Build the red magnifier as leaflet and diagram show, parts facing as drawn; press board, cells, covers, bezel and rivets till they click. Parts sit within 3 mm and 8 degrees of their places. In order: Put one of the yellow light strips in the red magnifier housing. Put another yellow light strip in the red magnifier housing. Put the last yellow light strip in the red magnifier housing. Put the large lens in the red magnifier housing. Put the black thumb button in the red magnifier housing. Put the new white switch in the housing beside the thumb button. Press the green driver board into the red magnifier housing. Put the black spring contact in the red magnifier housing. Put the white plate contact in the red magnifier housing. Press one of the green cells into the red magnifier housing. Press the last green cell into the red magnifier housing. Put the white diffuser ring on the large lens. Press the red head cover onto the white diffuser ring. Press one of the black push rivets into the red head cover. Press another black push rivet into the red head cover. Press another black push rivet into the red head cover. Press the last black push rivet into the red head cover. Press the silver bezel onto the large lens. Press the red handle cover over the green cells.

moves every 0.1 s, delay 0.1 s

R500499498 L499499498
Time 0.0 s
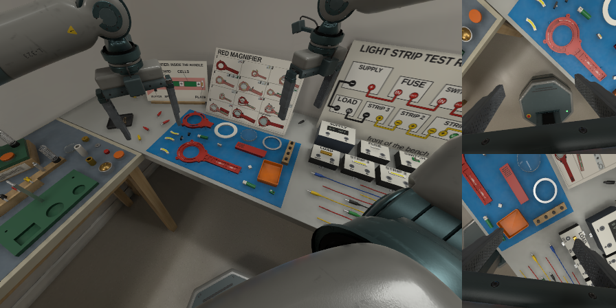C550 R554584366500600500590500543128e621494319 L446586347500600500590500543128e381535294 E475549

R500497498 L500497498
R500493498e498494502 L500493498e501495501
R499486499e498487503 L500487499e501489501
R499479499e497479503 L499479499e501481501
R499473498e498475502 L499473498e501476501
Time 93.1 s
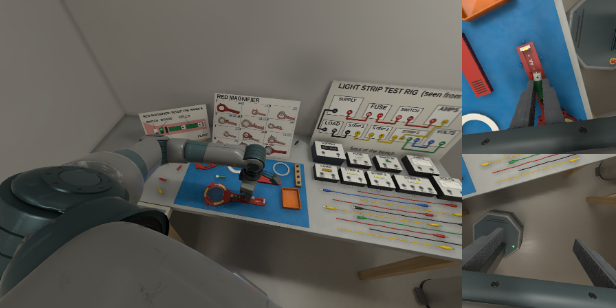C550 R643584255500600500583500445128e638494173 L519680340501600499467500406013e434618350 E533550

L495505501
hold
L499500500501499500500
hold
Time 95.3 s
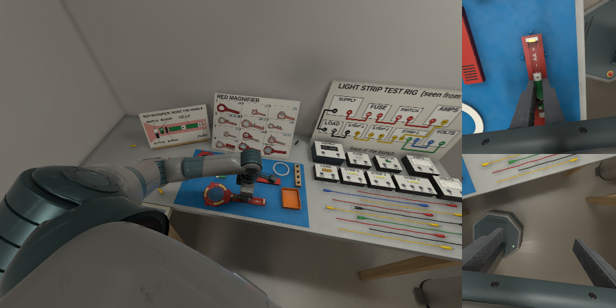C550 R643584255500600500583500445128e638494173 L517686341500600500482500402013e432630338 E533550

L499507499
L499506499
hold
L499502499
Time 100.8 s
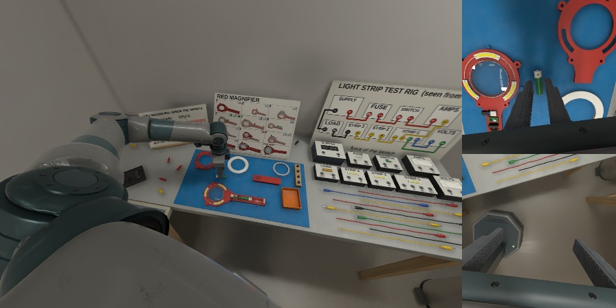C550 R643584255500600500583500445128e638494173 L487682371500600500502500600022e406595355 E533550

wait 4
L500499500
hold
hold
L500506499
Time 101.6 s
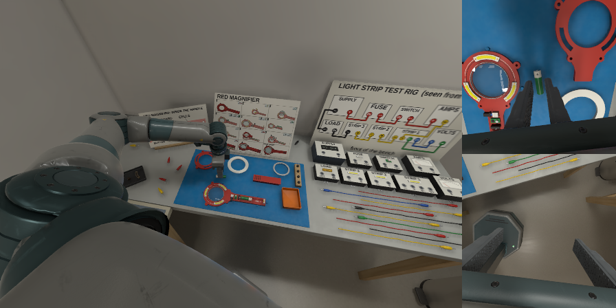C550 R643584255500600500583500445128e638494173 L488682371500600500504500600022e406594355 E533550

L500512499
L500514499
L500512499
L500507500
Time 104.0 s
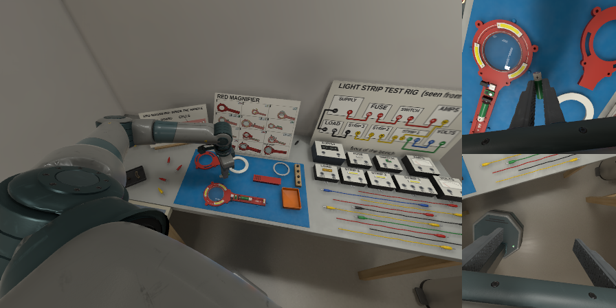C550 R643584255500600500583500445128e638494173 L494679367500600500457500590013e410599354 E533550

L530497476500441500500
L530499476500441500500
L530499476500441500500e531528492
L530499476500442500500
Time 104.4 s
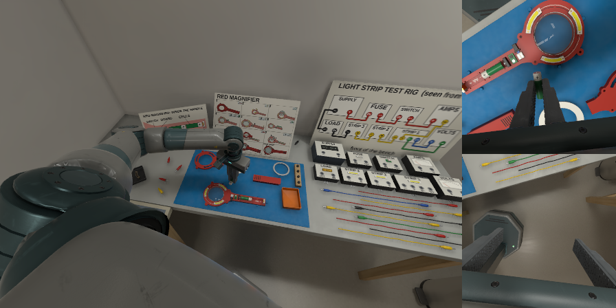C550 R643584255500600500583500445128e638494173 L502678360500600500415500552013e418608353 E533550

L530499476500442500500
L529500476500442500500
L529500476500441500500e534527487
L529499476500441500500e534522489
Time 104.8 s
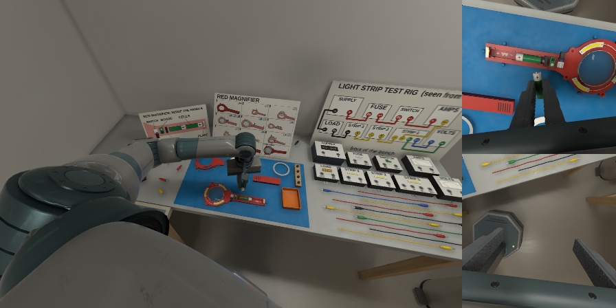C550 R643584255500600500583500445128e638494173 L513678351500600500402500480013e428618349 E533550

L529499477500441500500e535523487
L529502477500441500500e536528480
L528505477500443500500
L522510481500451500500
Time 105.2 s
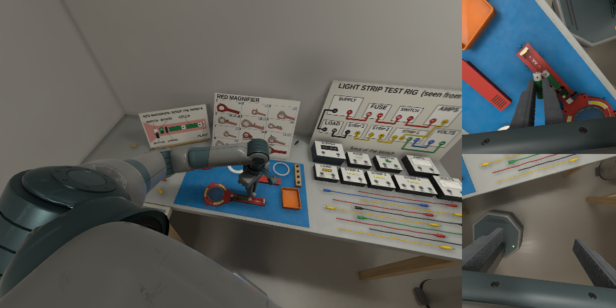C550 R643584255500600500583500445128e638494173 L522678345500600500429500429013e439626344 E533550

L515513487500462500500
L507512493500477500500
hold
L500502499501496500500
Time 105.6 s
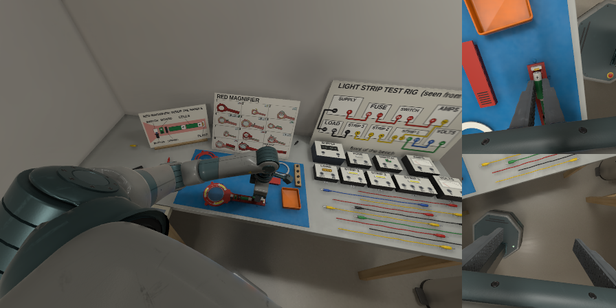C550 R643584255500600500583500445128e637494173 L529682339500600499478499402013e447634336 E533550

hold
hold
hold
L498500500499500495500
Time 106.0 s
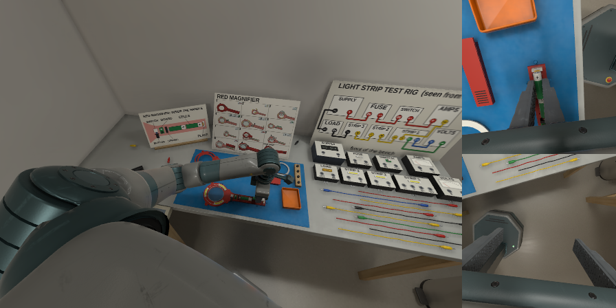C550 R643584255500600500583500445128e638494173 L530682339500600500482500402013e447635335 E533550

L497501500498500490500
L496503500497500487500
L497503500498500487500
L497503500498500491500
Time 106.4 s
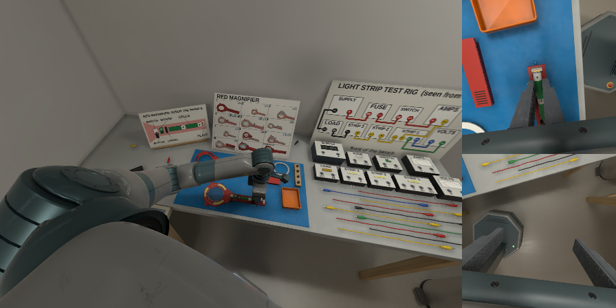C550 R643584255500600500583500445128e637494173 L529683339508600499482500402013e441635334 E533550

L498502500
L498502500500500502500
L498503500502500508500
L499503500503500512500
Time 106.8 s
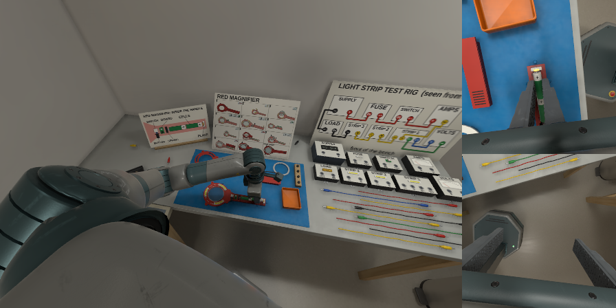C550 R643584255500600500583500445128e638494173 L529684339515599497482500402013e437636332 E533550

L499504499503500513500
L499503500502500509500
hold
hold
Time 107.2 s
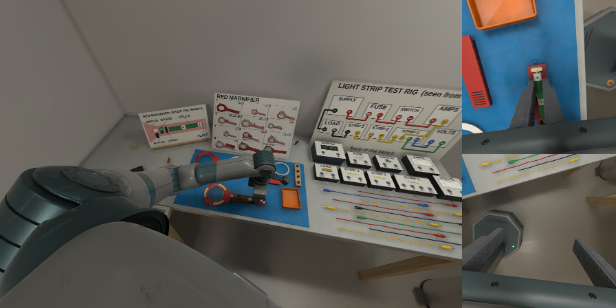C550 R643584255500600500583500445128e637494173 L529685339501600500482500402013e445636334 E533550

hold
L498500500500500500500
hold
L498501500
L498503499
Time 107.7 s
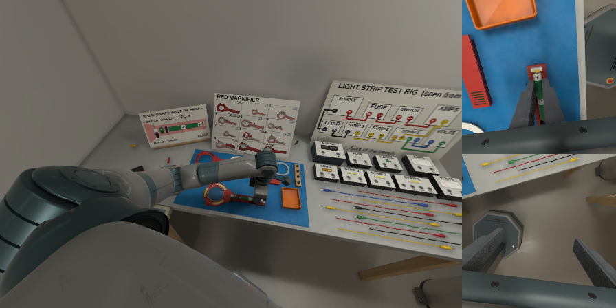C550 R643584255500600500583500445128e638494173 L529685339500600500482500402013e446636334 E533550

L498505499
L498507499
L498507499
hold
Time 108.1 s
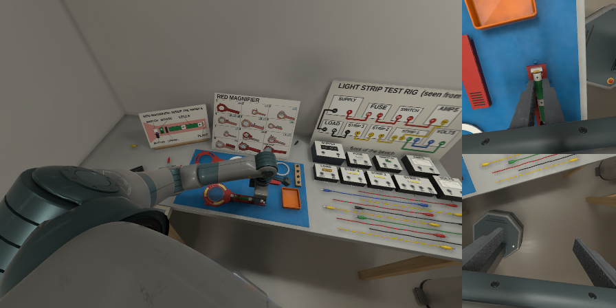C550 R643584255500600500583500445128e638494173 L529686339500600500482500402013e445636334 E533550

hold
L498501499
L498500499
hold
hold
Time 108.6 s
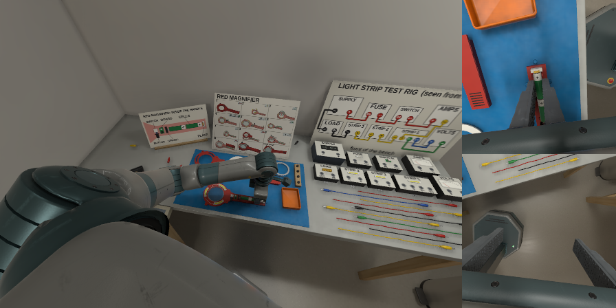C550 R643584255500600500583500445128e638494173 L529687339500600501482501402013e445636334 E533550

hold
L498500499500500500510
L498500499499500500506
hold
hold
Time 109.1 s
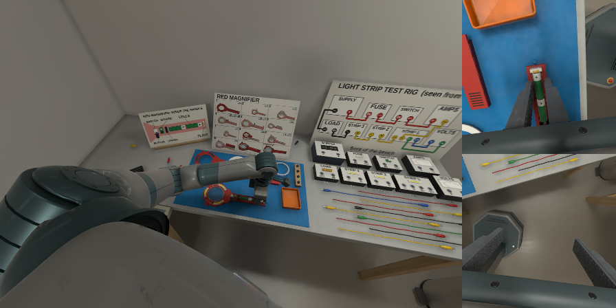C550 R643584255500600500583500445128e638494173 L529687339500600500482500402020e445636333 E533550

hold
L500498500
L499497500
L499492500
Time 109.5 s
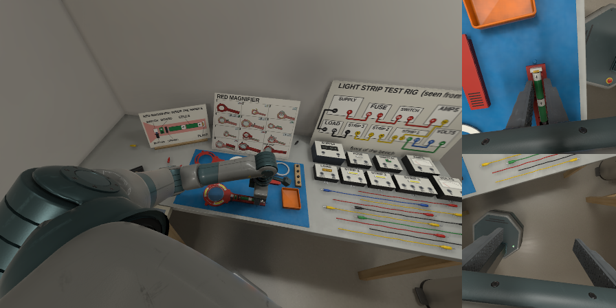C550 R643584255500600500583500445128e638494173 L529687339500600500482500402019e445636334 E533550

L498487501
L497481504501503500500
L495478510500508500500
L489479527500516500500
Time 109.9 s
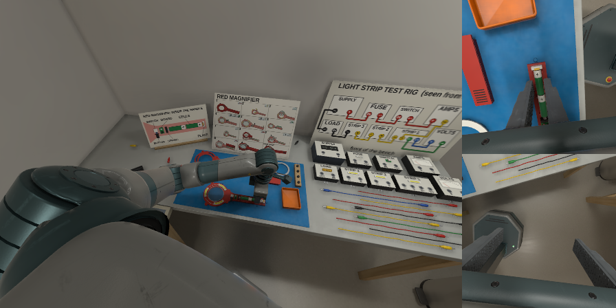C550 R643584255500600500583500445128e638494173 L528682340500600500480500402019e446635335 E533550

L481482545500524500540
L474489562500531500540
L470494572500535500540
L468497577500538500540
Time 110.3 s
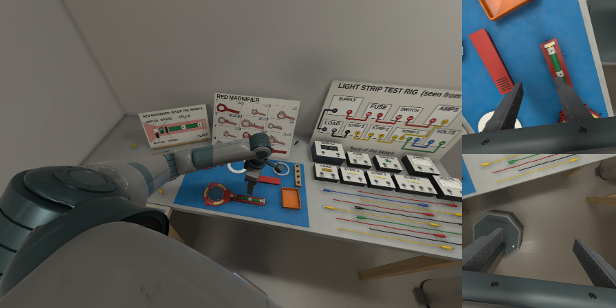C550 R643584255500600500583500445128e638494173 L523677354500600500454500411070e441627343 E533550

L468498578500538499540
L470501572500536499519
L473504564500532499500
L480510547501525499500
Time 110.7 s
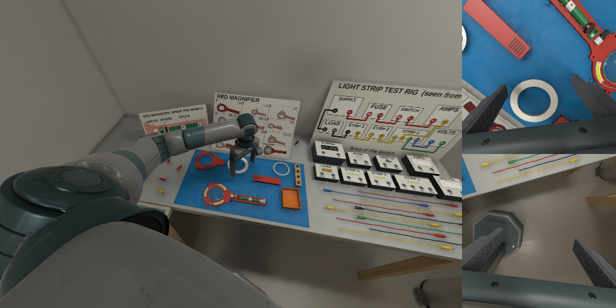C550 R643584255500600500583500445128e638494173 L514677376500600499425499434117e433615352 E533550

L487514531501517500500
L493513514501510500500
hold
L498501501
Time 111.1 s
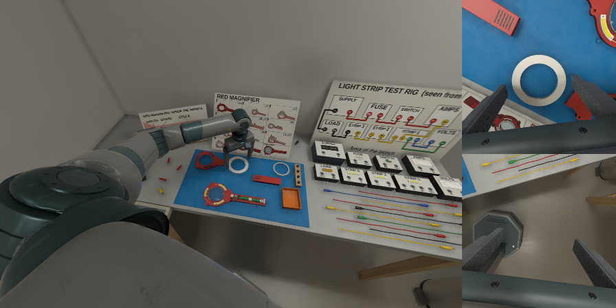C550 R643584255500600500583500445128e638494172 L509681389500600499412499453117e432611355 E533550

hold
hold
hold
L500507500
L500514499
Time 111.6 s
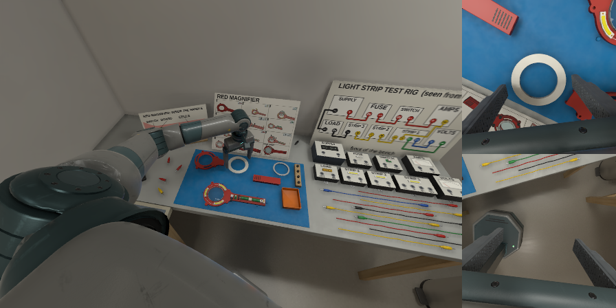C550 R643584255500600500583500445128e638494173 L509682389500600500411500455117e431611355 E533550

L500517499
L499514499
L499509499
L499505499
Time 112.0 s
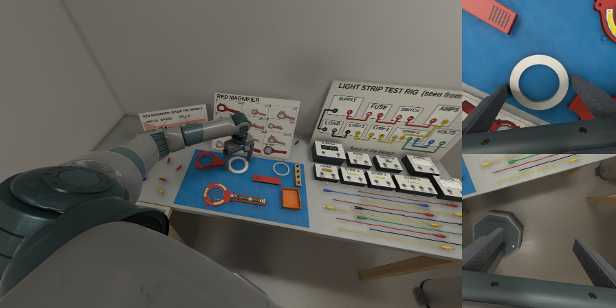C550 R643584255500600500583500445128e638494173 L509687389500600500411500455117e432612354 E533550

hold
hold
hold
L499499499500500500488
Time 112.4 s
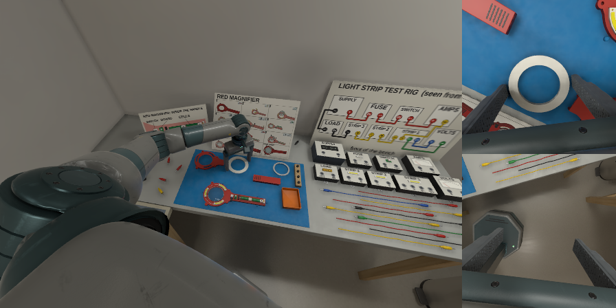C550 R643584255500600500583500445128e638494173 L509688389500600500411500455117e432613353 E533550

hold
hold
L499499500500500500497
L499499500500500500496
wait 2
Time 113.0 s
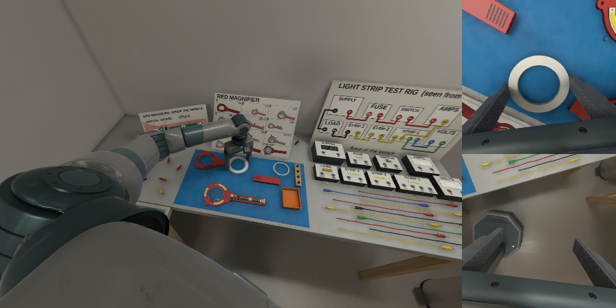C550 R643584255500600500583500445128e638494173 L509688389500600500411499455107e432613353 E533550

L500495499
L499489499
L497482496
L494478491
L485478477
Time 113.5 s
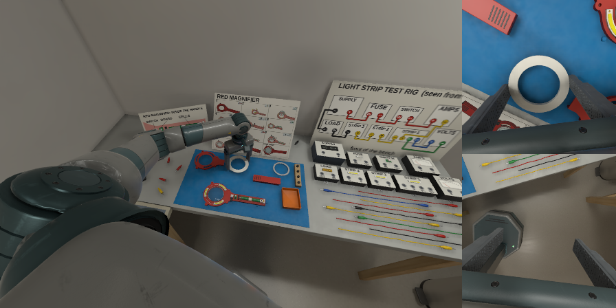C550 R643584255500600500583500445128e638494173 L509685389500600500411500455107e432612354 E533550

L475481462
L466488447
L461493438
L458498433
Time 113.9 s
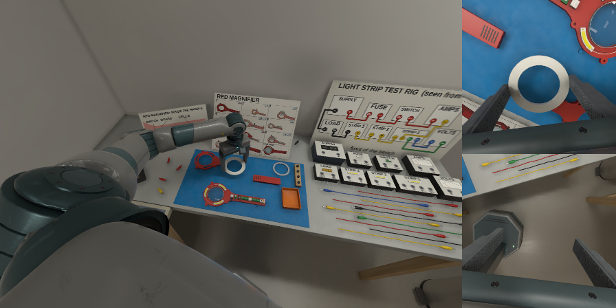C550 R643584255500600500583500445128e638494172 L504680381500600500411500455107e421610352 E533550

L458500433499500500500
L461502438
L466505445e464492483
L475510460
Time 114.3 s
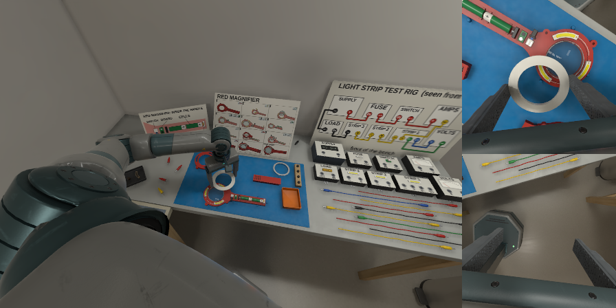C550 R643584255500600500583500445128e638494173 L491679361500600501411501455107e405609345 E533550

L484514474
L492512487
hold
hold
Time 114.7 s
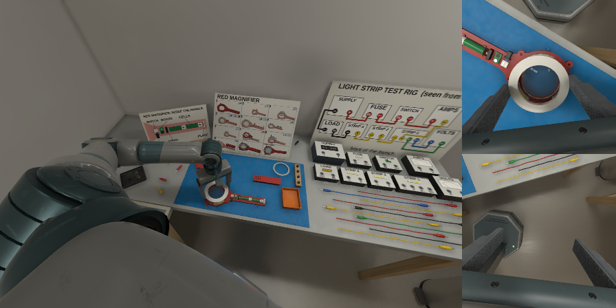C550 R643584255500600500583500445128e638494173 L483683348500600500411500455107e399609341 E533550

L499500499
hold
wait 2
L499501499
L499503499
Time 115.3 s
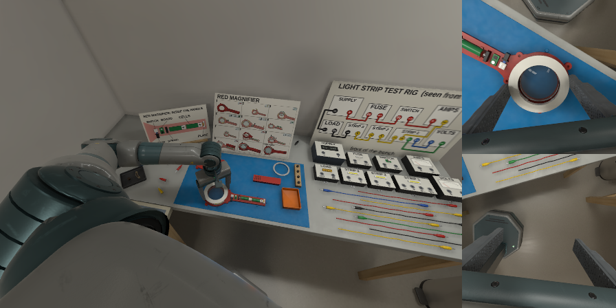C550 R643584255500600500583500445128e638494173 L483684348500600500411500455107e398609341 E533550

L499505499
L499504499
L499504499
L499503499
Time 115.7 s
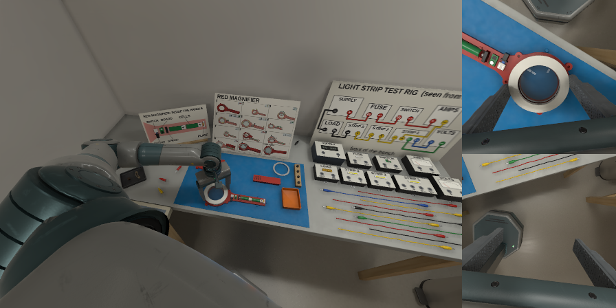C550 R643584255500600500583500445128e638494173 L483685348500600500411500455107e398609341 E533550

L500504499
L500503499
hold
hold
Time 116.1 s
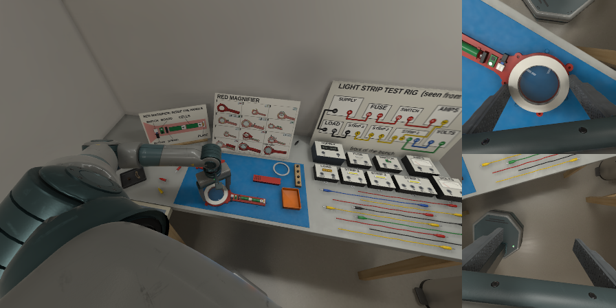C550 R643584255500600500583500445128e638494173 L483686347500600500411500455107e399610340 E533550

hold
L499500500500500500510
L499500500500500500507
hold
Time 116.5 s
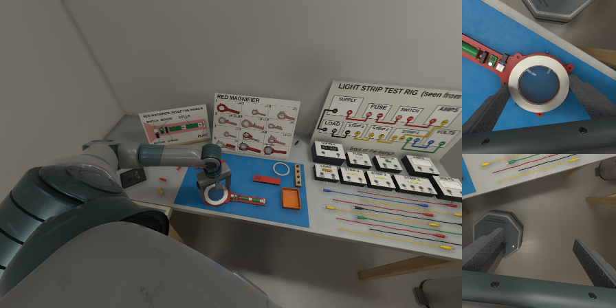C550 R643584255500600500583500445128e638494173 L483687347500600500411500455117e399610340 E533550

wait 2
L499499499
L499496499
L499492499
L499486501500505499500
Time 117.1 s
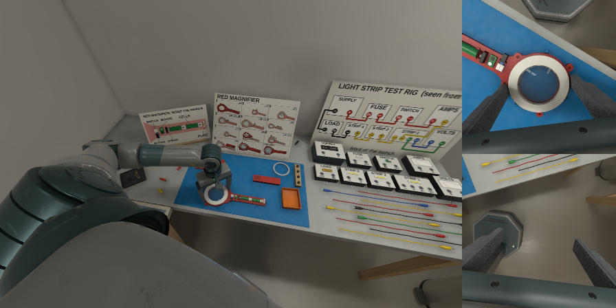C550 R643584255500600500583500445128e638494173 L483687347500600500411499455114e399610340 E533550

L498481505500512499500
L495479514500525500500
L490480526500539500500
L486485537500549500509
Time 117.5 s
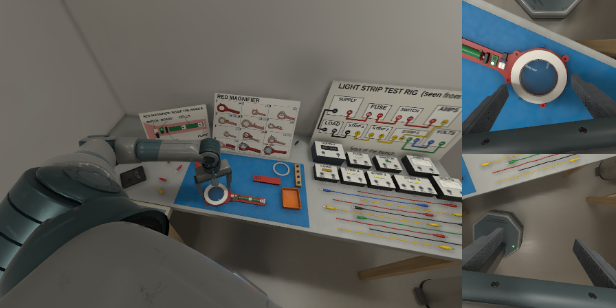C550 R643584255500600500583500445128e638494173 L482681350500600500404500470114e398606342 E533550

L485490543500555500500
L484494546500557500500
L484497547500558500500
L483498548500558499500
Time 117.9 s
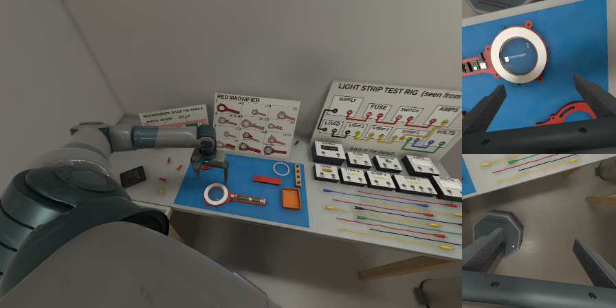C550 R643584255500600500583500445128e638494173 L477678364500600500405500531123e396597347 E533550

L483499547500558499500
L483499547501558499500
L483499546501558500500
L484500547501557500500
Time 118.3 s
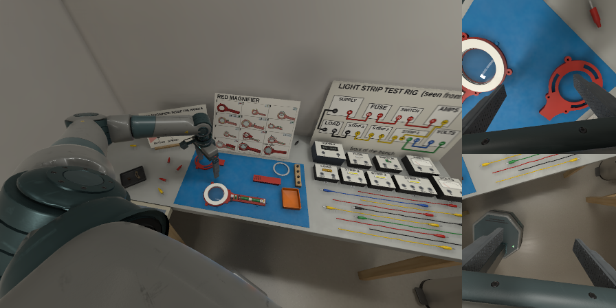C550 R643584255500600500583500445128e638494173 L472678380500600499444501583123e395591349 E533550

L484503546501556500500
L486508538501550500500
L490512527501539500500
L494513515501526500500
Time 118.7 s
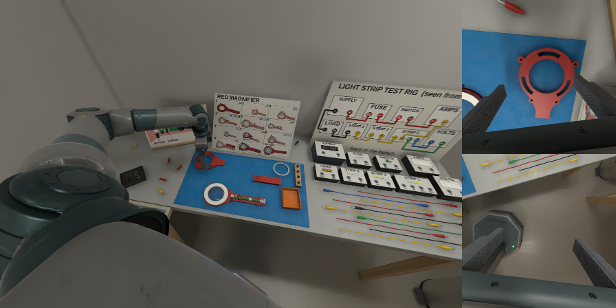C550 R643584255500600500583500445128e638494173 L468679393500600499495501600123e397589352 E533550

hold
hold
L499500500
L500499500500500500500
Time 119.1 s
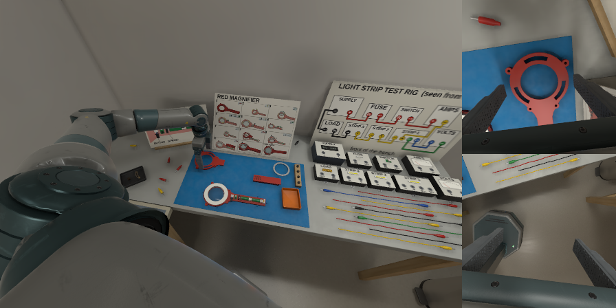C550 R643584255500600500583500445128e638494173 L466682397500600500518500598123e398590352 E533550

hold
hold
L500506499
L500513499
L500516498
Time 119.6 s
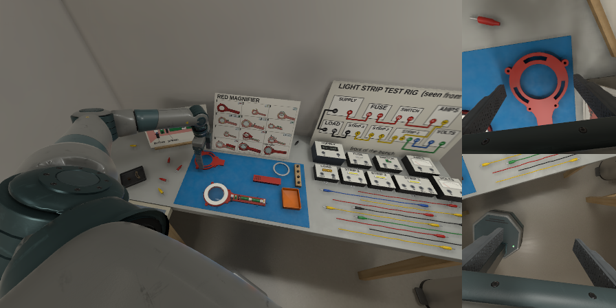C550 R643584255500600500583500445128e638494173 L466682397500600500518500598123e398590352 E533550

L500513499
L500508499
L500505499
hold
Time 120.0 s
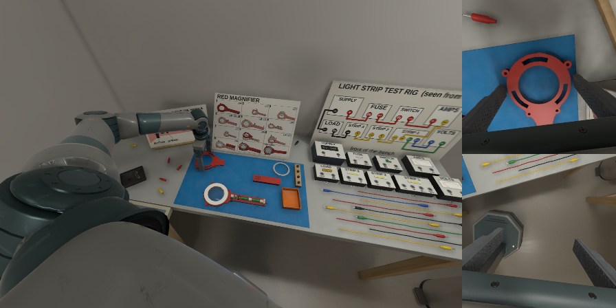C550 R643584255500600500583500445128e638494173 L467687397500600500518500598123e400592352 E533550

hold
hold
L500499499500501500483
hold
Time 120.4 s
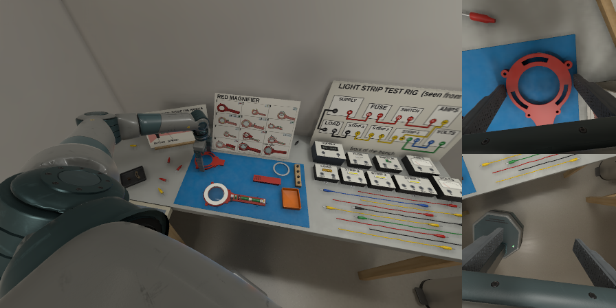C550 R643584255500600500583500445128e638494173 L467688397500600500518500598123e400592352 E533550

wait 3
L499499499500500500490
L499498499
L499494499
L500488499
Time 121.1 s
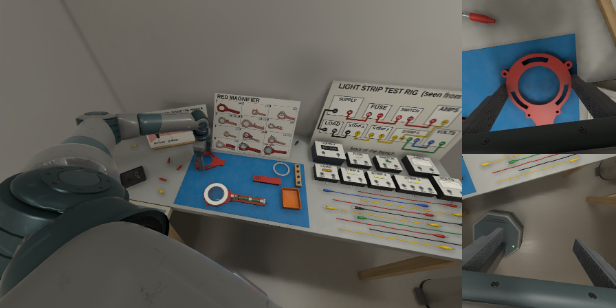C550 R643584255500600500583500445128e638494173 L467688397500600500519500598114e400592352 E533550

L501482495
L503477488
L509477472
L515480455
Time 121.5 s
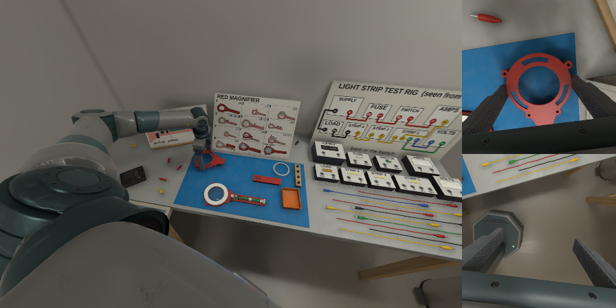C550 R643584255500600500583500445128e638494173 L467683395500600500519500598114e398590352 E533550

L520487438e493497497
L523493428
L524497423
L524499422
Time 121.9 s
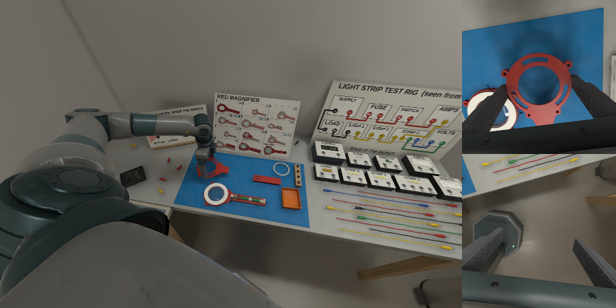C550 R643584255500600500583500445128e638494173 L474678376500600501519499598114e396589351 E533550

L523501427
L520503437
L515509453
L509513470
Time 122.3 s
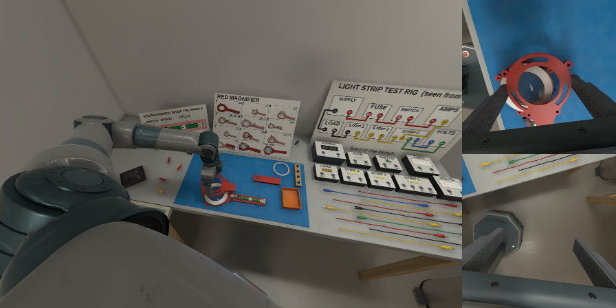C550 R643584255500600500583500445128e638494173 L480679355500600500519500598114e398594350 E533550

L504512484
L501507493500499499500
hold
hold
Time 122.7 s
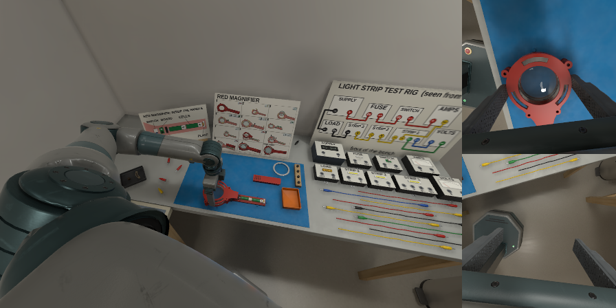C550 R643584255500600500583500445128e638494173 L483683348500600500519500598114e400598349 E533550

L500499500500500500500
L500499500
hold
hold
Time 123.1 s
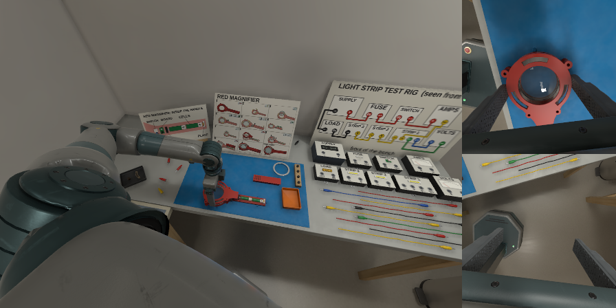C550 R643584255500600500583500445128e638494173 L483683347500600500518500598114e400599349 E533550

L499501499
L499503500
L499504499
L500504500
L500504499
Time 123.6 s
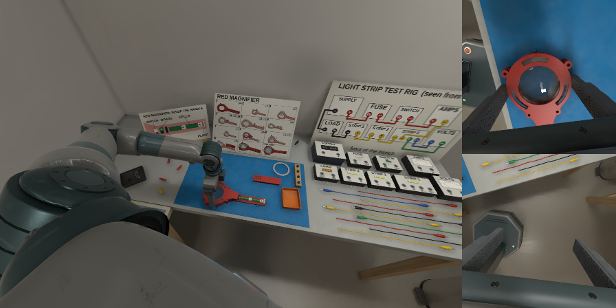C550 R643584255500600500583500445128e638494173 L483684348500600500518500598114e400599349 E533550

L500505499
L499505499
hold
L498503500
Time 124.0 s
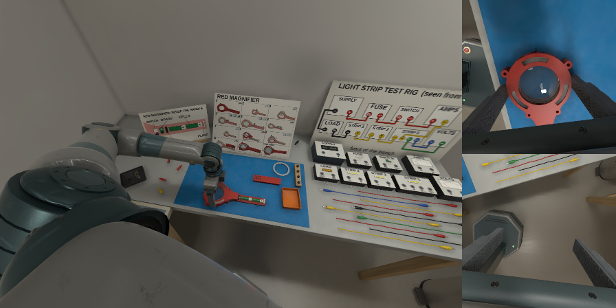C550 R643584255500600500583500445128e638494173 L483685347500600499518500598114e400600348 E533550

hold
hold
L499504500
L499506500
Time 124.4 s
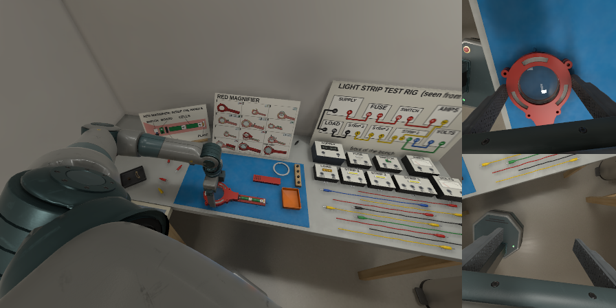C550 R643584255500600500583500445128e638494173 L483686348501600499518500598114e400600348 E533550

L499508500
L499510500
L499512500
L499513500
